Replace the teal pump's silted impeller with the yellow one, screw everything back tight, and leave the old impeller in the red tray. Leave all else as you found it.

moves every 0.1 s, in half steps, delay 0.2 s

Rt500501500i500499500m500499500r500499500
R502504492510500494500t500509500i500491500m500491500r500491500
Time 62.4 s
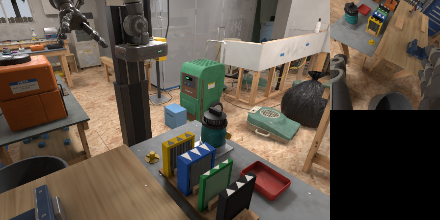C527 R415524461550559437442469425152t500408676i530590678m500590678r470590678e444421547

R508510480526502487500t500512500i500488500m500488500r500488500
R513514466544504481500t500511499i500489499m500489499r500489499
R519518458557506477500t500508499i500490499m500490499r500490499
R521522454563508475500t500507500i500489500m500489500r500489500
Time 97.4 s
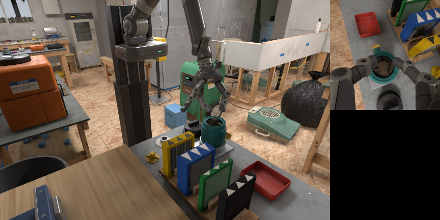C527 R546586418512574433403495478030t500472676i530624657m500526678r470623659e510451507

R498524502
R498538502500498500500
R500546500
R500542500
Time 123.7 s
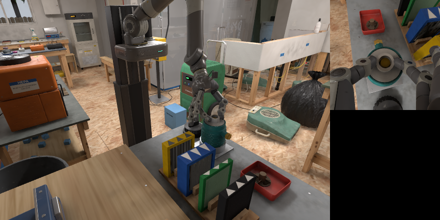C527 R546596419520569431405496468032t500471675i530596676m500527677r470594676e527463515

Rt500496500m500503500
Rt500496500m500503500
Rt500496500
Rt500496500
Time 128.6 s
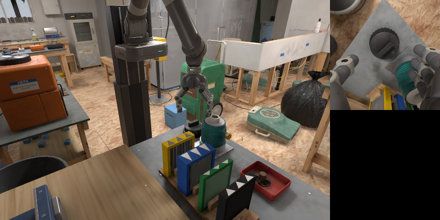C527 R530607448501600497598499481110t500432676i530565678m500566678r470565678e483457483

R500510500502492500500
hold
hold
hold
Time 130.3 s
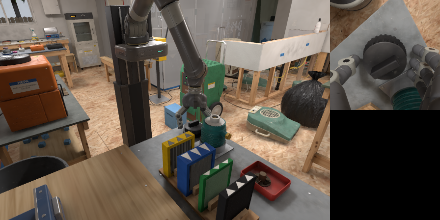C527 R530625447500600500600500491098t500439676i530560678m500560678r470560678e488471475

Rt500499500i500488500m500488500r500488500
Rt500503500i500497500m500495500r500497500
Rt500516498i500493499m500491499r500493499
Rt500529496i500491499m500488499r500491499
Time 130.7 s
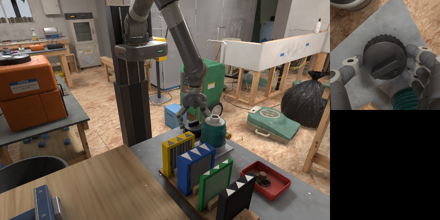C527 R530625447500600500600500491084t500443676i530546678m500550678r470546678e488471475

hold
Rt500531494i500483498m500474497r500483498
Ri500482497m500472496r500482497
hold
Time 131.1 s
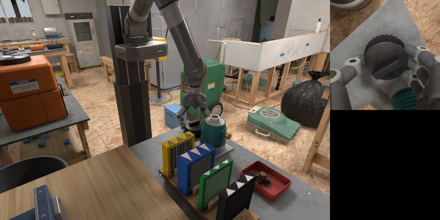C527 R530625447500600500600500491080t500449676i530544678m500553678r470544678e488471475

hold
R500484500500498500500
R500464500500492500500
R498438500500470500500
R498416502500446500500
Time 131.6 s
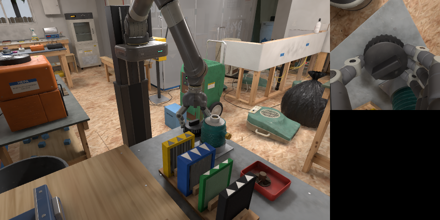C527 R530621447500600500600500494080t500449676i530543678m500552678r470543678e486468476

R502400496500432500500
R504396492502424500500
R508400484502420500500
R515408472500420500500
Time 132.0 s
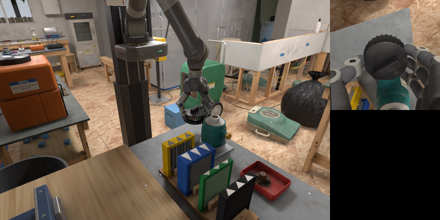C527 R530601447500600500591500541080t500449676i530543678m500552678r470543678e475457481

R521422460500420502500
R529436447500420502500
R540458431502422500500
R546478419502424500500
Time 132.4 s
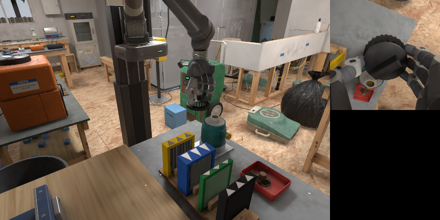C527 R535583438500600499551501586080t500449676i530543678m500552678r470543678e468454481

R546500417500424500500
R544512421498424500500
R529522447498440500500
R515526474498460498500e506538480
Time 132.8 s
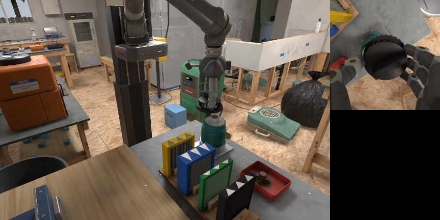C527 R544581421500600501495499600080t500449676i530543678m500552678r470543678e473468473

R506518492498480498500e498520488
hold
hold
R500498500498500500500
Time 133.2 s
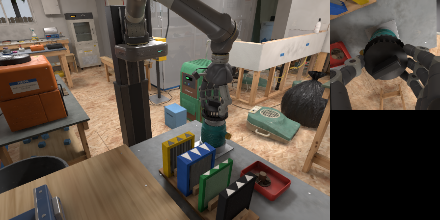C527 R546585417500600501476499597080t500449676i530543678m500552678r470543678e474473470

hold
R498508500
R500520500
R500528498
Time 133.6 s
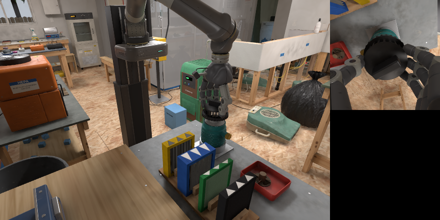C527 R546586417500600500476500597080t500449676i530543678m500552678r470543678e474473470

R500530498
R500528500
R500520500500502500500
R500510500500524500500m500474497r500485498
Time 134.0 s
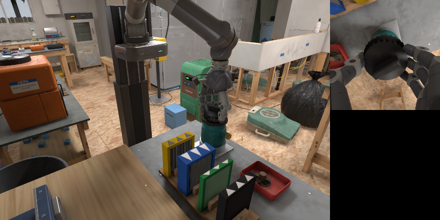C527 R546592417500600500476500597080t500449676i530543677m500552678r470543677e475477468

R500506500498550500500
R500506500498574500500
R500508500498590500500
R500508500498600500500e510492508
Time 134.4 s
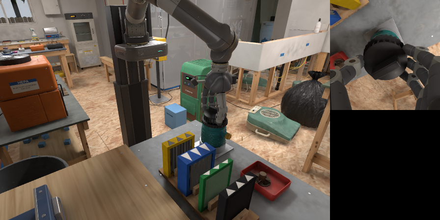C527 R546593417500600500510500600080t500448676i530542677m500551678r470542677e477476469

R500508500498604500500
R500508500498604500500
R500508500498604502500
R500506500500604502500
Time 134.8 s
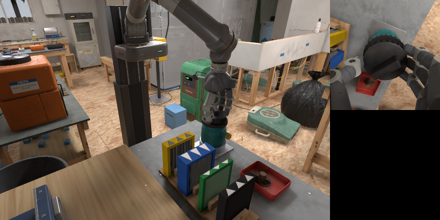C527 R546593417501600500576499565080t500448676i530542677m500551678r470542677e480474471

R500506500500604502500i500486498m500475497r500486498
R500506500500604502500
R502506500500604502500e522494511
R502506500500604502500
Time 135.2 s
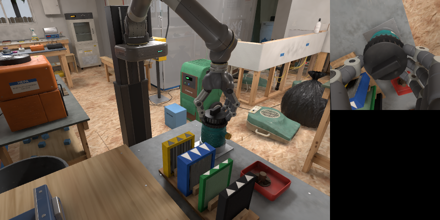C527 R546593417501600500600499492080t500448676i530542677m500551678r470542677e485471474

R500506500500604502500
R500504498500604502500
R500504498502604500500
R500504498502604500500
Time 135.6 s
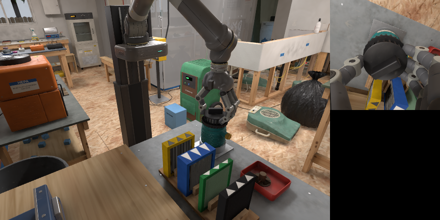C527 R546593417500600499565499424080t500448676i530542677m500551678r470542677e489469477

R500504498502604502500
R500504498502604502500e524500513
R500502498500604500500
R500502498502604498500
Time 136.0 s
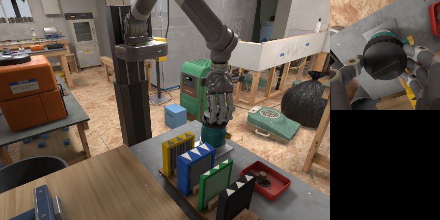C527 R546593417500600499492499400080t500448676i530542677m500551678r470542677e495468480

R500502498502604498500
R500502498502604500500
R500502498502604500500
R500502500500604498500
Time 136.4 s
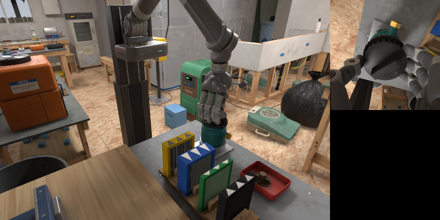C527 R546593417500600499424499435080t500448676i530542677m500551678r470542677e501467484

R500500500500604498500
R498500500502604498500e520504512
R500500500500602498500
R498500500500602498500
